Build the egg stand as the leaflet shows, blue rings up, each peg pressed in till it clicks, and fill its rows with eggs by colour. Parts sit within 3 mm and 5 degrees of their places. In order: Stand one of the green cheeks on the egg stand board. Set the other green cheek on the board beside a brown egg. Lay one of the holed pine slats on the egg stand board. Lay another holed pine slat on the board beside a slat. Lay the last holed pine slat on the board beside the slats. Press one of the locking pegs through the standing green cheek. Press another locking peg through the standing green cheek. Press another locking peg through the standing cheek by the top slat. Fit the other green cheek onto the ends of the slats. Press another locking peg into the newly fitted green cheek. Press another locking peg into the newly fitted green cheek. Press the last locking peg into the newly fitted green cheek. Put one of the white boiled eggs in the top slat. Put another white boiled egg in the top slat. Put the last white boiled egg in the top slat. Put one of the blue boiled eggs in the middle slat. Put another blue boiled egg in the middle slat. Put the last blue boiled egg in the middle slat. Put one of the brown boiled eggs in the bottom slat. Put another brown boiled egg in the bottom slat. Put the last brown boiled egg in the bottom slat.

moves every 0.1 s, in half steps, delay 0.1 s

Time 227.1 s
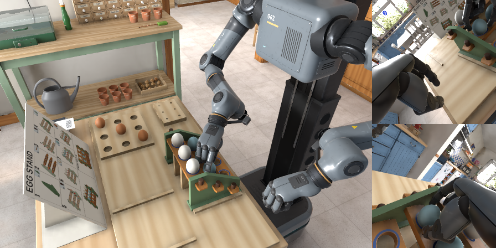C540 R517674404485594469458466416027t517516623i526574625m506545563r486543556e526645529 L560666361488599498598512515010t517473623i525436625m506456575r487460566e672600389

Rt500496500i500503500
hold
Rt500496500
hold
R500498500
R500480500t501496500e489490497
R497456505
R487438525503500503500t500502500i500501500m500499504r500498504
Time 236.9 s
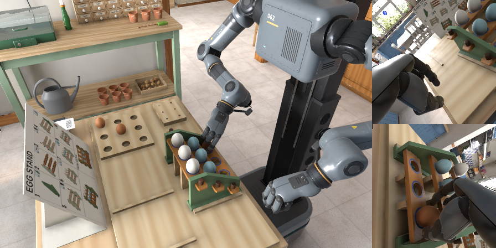C540 R519683440457590499471485405029t516515624i526576625m506544564r486543557e524642551 L560666360488599498598512515010t517473623i525436625m506456575r487460566e672600389

R500492500m500500506r500499505
R500476500m500500505r500499505
R494456508m500500504r500499505
R482442527500498500500
R465438547500494500500
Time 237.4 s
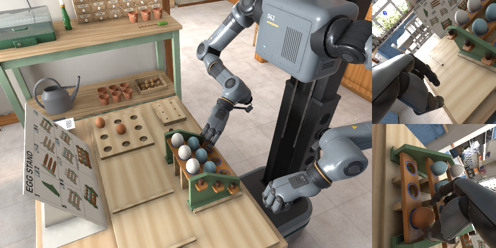C540 R518678440457590498472485405029t517515624i526577625m506544574r487541565e523642551 L560666360488599498598512515010t517473623i525436625m506456575r487460566e672600389

R452442565499494498500e472442575
R439452571501494497500
R427464567501492497500
R419474561
R410482553500494500500
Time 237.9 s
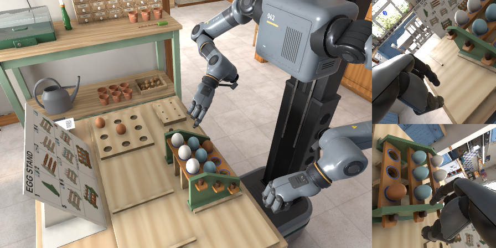C540 R505664456458591496477485404029t517515624i526577625m506544574r487540567e517626570 L559666361488599498598512515010t517473623i525436625m506456575r487460566e672600389

R403490545500494500500
R400496540499494498500
R398502536499496498500
R397508532501496497500
R397512526502496499500
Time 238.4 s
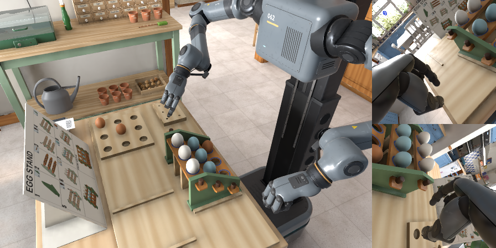C540 R479662468460591494482486403029t517515624i526577625m506544574r487541567e515608582 L560666361488599498598512515010t517473623i525436625m506456575r487460566e672600389

R398518522500496500500
R398522517500496500500
R397526513500496500500
R398528509500496500500e466480461
R401528508500496500500e464476455
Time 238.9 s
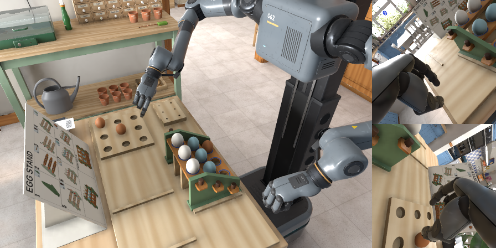C540 R455667473461592493486487402029t517515624i526577625m506544574r487541567e509601578 L560666361488599498598512515010t517473623i525436625m506456575r487460566e672600389

R410526507e465476451
R424528506500498500500e469480451
R441528507
R464530506
R484528503
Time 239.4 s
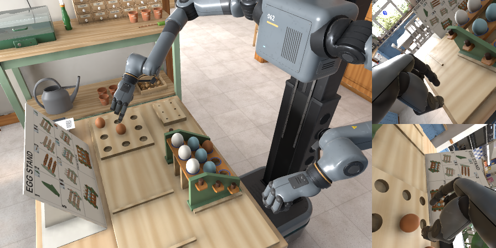C540 R430676475462592492489487401029t517515624i526577625m506544574r487541567e500596565 L559667360488599498598512515010t517473623i525436625m506456575r487460566e672600389

R494516502
hold
hold
hold
R501518497
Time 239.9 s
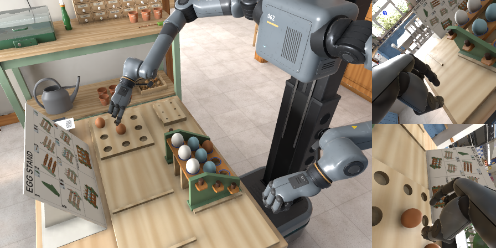C540 R427680476462592492489487401029t517515624i526577625m506544574r487541567e499597563 L560666361488599498598512515010t517473623i525436625m506456575r487460566e672600389

R503536495
R503542495
R501538497
R502534499
R502524499
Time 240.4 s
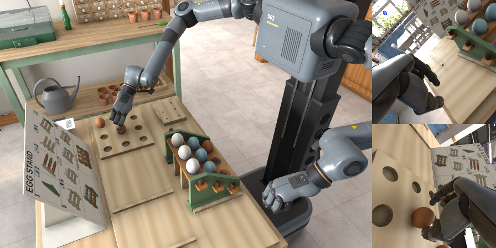C540 R428689475462592492489487401029t517515624i526577625m506544574r487541567e499601560 L559666360488599498598512515010t517473623i525436625m506456575r487460566e672600389

R500514500
hold
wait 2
Rt500505500i499495500
hold
Rt500505500i499495500
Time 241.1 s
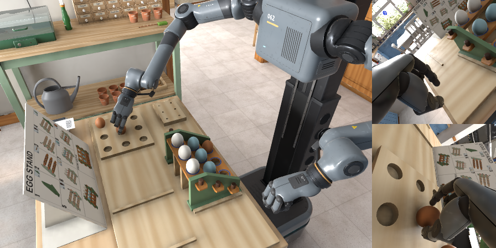C540 R428691475462592492489487401028t517516624i526576625m506544574r487541567e499603559 L560666361488599498598512515010t517473623i525436625m506456575r487460566e672600389

Rt500499500
Rt501504499i500496499
Rt501508499i500492498m500499498r500500497
Rt501512498i499490497m500500497
Ri499491498m500500497r500500497
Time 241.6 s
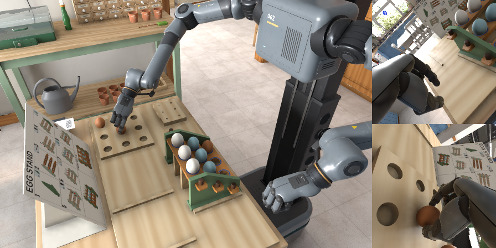C540 R428691475462592492489487401024t517518623i526572625m506544574r487541566e499603559 L560666360488599498598512515010t517473623i525436625m506456575r487460566e672600389

R502484499t501512498i499490498m500500497r500500497
R504456499m500500497r500500497
R518432498499500498500t502511499m500500497r500500497
R543416496
R565414493m500500497r500501497
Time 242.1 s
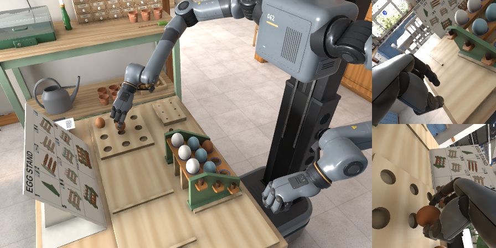C540 R429683474462592492489487401023t516519623i526572625m506544569r487541561e500600563 L559667360488599499598512515010t517473623i525436625m506456575r487460566e672600389

R577418491
R586428486
R594440479m500500497r500501498
R601454473497498499500
R603468468
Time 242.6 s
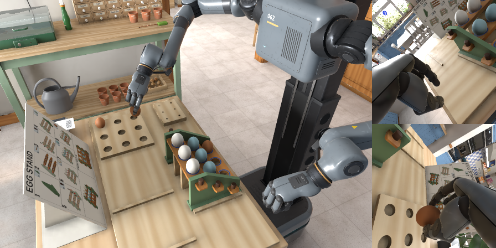C540 R450662471462592492489487402023t516519624i526572625m506544565r487542558e507596577 L560666361488599499598512515010t517473623i525436625m506456575r487460566e672600389

R606482463
R607492460
R606498458500500500500e502538487
R606500458
R608502457
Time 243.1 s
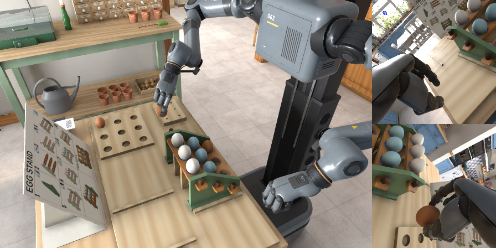C540 R478657462462592491489486402022t516519624i526572625m506544563r486542556e510603578 L560666361488599498598512515010t517473623i525436625m506456575r487460566e672600389

R608502457
R605506454
R599514448
R592522440e502568423
R583534432e507564413
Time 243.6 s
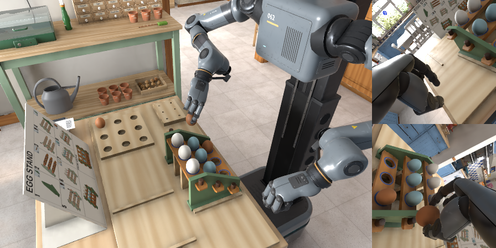C540 R503658451462592491489485402023t516519624i526572625m506544563r486542556e510620566 L560666361488599498598512515010t517473623i525436625m506456575r487460566e672600389

R572544425e514562409
R562550422e521556411
R549554431e523544425
R530558446e522530446
R513558464e519522468
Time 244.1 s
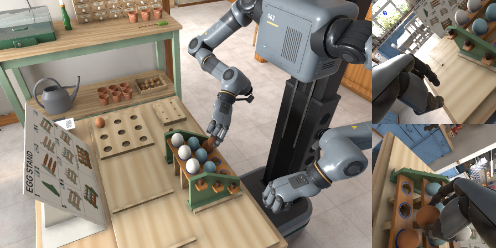C540 R524670430461592491489486402023t516519624i526572625m506544563r486542556e514635543 L560666360488599498598512515010t517473623i525436625m506456575r487460566e672600389

R500550481e513514487
R496534493e508508499
R496514499e503502503
Re501500502
R498500501498500501500
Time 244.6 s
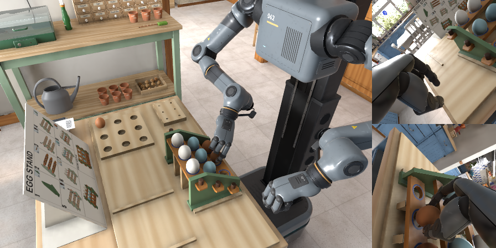C540 R525681424462592491489486402023t516519624i526572625m506544563r486542556e517639538 L559666361488599498598512515010t517473623i525436625m506456575r487460566e672600389

hold
hold
R501504502
R499508503
R501510502
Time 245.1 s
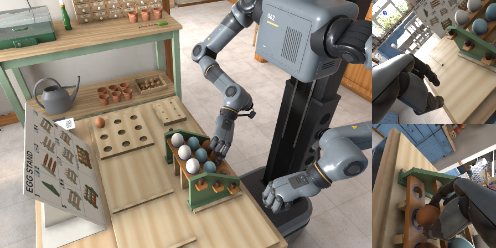C540 R525681425461592490489485402023t516519624i526572625m506544563r486542556e518639539 L559666360488599498598512515010t517473623i525436625m506456575r487460566e672600389

R500508500
R500506500
R500506500
hold
Rt503511498m500501500
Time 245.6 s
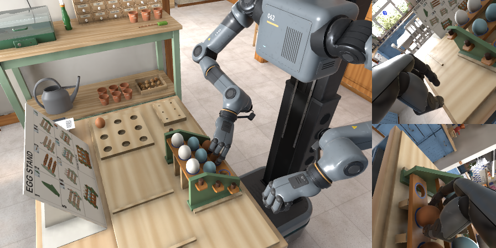C540 R525683425461592490489484402023t516519624i526572625m506544563r486542556e518640539 L560666360488599498598512515010t517473623i525436625m506456575r487460566e672600389

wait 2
Rt502505499i500495499
Rt500500501i500500501m500499500
Rt500499500i500501500
Rt500499500i500501500
Rt500498500i500502500
Rt500497500i500503500
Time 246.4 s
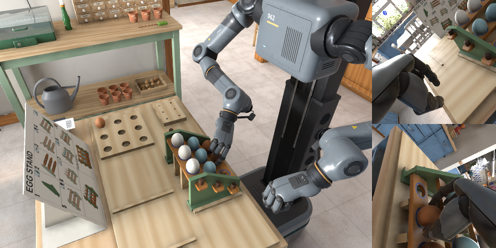C540 R525683425461592490489485402026t516517624i526574625m506544563r486542556e518640539 L560666360488599498598512515010t517473623i525436625m506456575r487460566e672600389

Rt500497500i500503500
Rm500500504r500499503
Rt501500500m500500506r500499505
Ri500501500m500501507r500499505
R500488500m500500506r500499506
R500466500m500500505r500499505
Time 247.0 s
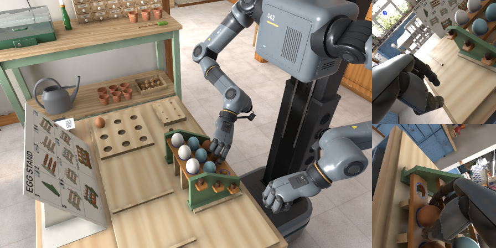C540 R525683425461592490489485402030t516515624i526577625m506544570r487541562e518640539 L560666360488599498598512515010t517473623i525436625m506456575r487460566e672600389

R491444510499502498500
R474426523499506496500m500500502r500500502e474474517
R457420535496510495500e469466534
R442424547496512495500
R427438554496514493500
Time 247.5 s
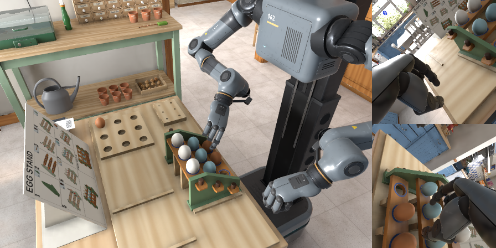C540 R520668429463592490485483403029t516515624i526578625m506544574r487540566e513635543 L560667360488599499598512515010t517473623i525436625m506456575r487460566e672600389

R418450557494516494500
R413464556494516494500
R408478558494516494500
R405490557494518494500
R403498556492518494500e507464559
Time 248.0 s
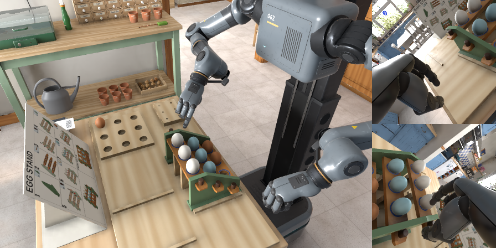C540 R498656444468594490470480407029t516515624i526578625m506544575r487540566e511625561 L560666361488599499598512515010t517473623i525436625m506456575r487460566e672600389

R403500556492516494500
R401500556492516494500
R403500556492516496500
R403500556492518496500
R403500556492518494500
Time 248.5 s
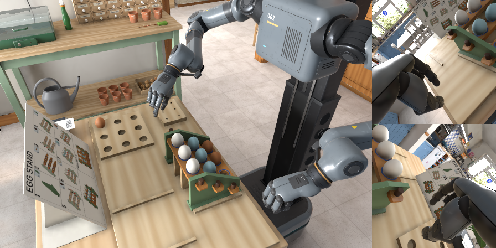C540 R470657461471595487454475415029t516515624i526578625m506544575r487540566e513616575 L560666361488599498598512515010t517473623i525436625m506456575r487460566e672600389

R402504554492516494500
R401510552492516496500
R401516550492516496500
R401524546492514496500
R401530539493514498500e488502483
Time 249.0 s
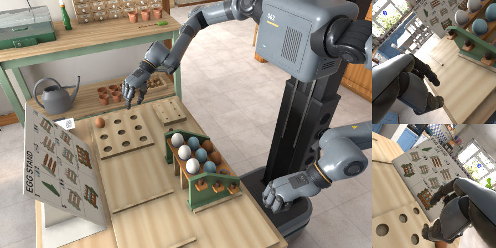C540 R446659473474595485441472424029t516515624i526578625m506544575r487540566e514612579 L560666361488599498598512515010t517473623i525436625m506456575r487460566e672600389

R403536537493514498500
R403538537493514498500
R405542536493514498500
R406542534493514498500
R415540530494512500500
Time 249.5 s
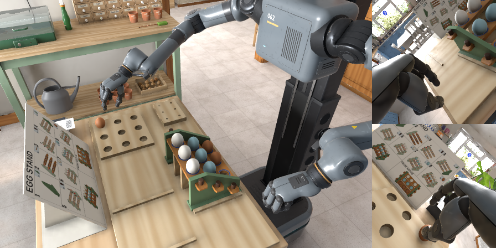C540 R417670484475595481431469435029t516515624i526578625m506544575r487540566e510613572 L560666361488599498598512515010t517473623i525436625m506456575r487460566e672600389

R428538524494510500500
R449538517496508499500
R470536510
R487530504
hold
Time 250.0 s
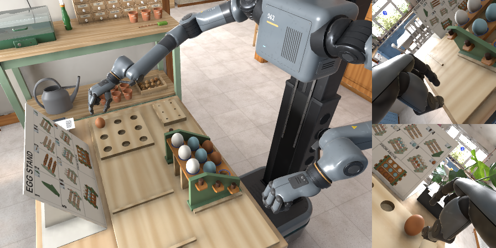C540 R403679489475594479426467441029t516515624i526578625m506544575r487540566e504614560 L559666360488599498598512515010t517473623i525436625m506456575r487460566e672600389

hold
hold
hold
R500518494
R500534487
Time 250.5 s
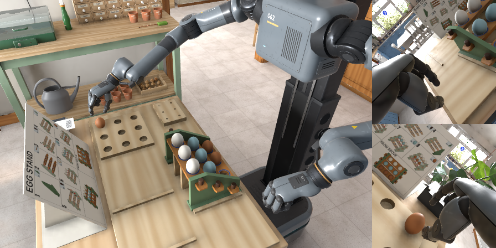C540 R403681489474594479426467441029t516515624i526578625m506544575r487540566e504615559 L560666361488599498598512515010t517473623i525436625m506456575r487460566e672600389

R500540487
R499536490501500502500
R498530494
R499522498
R500510500
